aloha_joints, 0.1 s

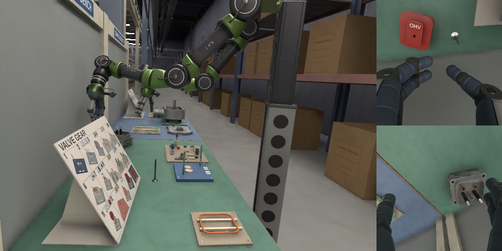R joints -17 29 73 -39 -111 -73, 633 -124 217, 11 2 -99, 17 98 4, 126, tips 0 -75 146, 12 74 147, -12 74 147. L joints 3 36 65 -39 -98 -90, 684 315 233, 7 -3 -100, -13 99 -4, 20, tips 0 19 146, 12 -18 147, -12 -18 147. Torso joints 795. Base. Camera 42 1275 437, 22 -96 -19, -97 -23 6
[0.049, 0.625, 1.130, -0.674, -1.711, -1.572, 0.16, 0.000, 0.019, 0.146, 0.012, -0.018, 0.147, -0.012, -0.018, 0.147, -0.291, 0.513, 1.271, -0.674, -1.940, -1.268, 1.00, 0.000, -0.075, 0.146, 0.012, 0.074, 0.147, -0.012, 0.074, 0.147, 0.795, 0.000, 0.000, 0.000]

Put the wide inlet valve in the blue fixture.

[0.085, 0.612, 1.148, -0.682, -1.624, -1.730, 0.16, 0.000, 0.019, 0.146, 0.012, -0.018, 0.147, -0.012, -0.018, 0.147, -0.291, 0.513, 1.271, -0.674, -1.940, -1.268, 1.00, 0.000, -0.075, 0.146, 0.012, 0.074, 0.147, -0.012, 0.074, 0.147, 0.795, 0.000, 0.000, 0.000]
